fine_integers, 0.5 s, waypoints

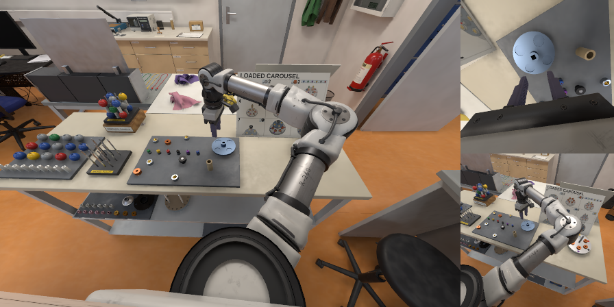R 746 106 118, 0 0 -100, -99 17 0, 40. Base. Camera 248 6 546, 66 5 -75, 8 -100 0
74623,10645,11833,20252,-24000,40,3956,0,0,0

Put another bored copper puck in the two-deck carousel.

75317,30106,8330,19058,-25003,-56,3956,-9,-23,-2
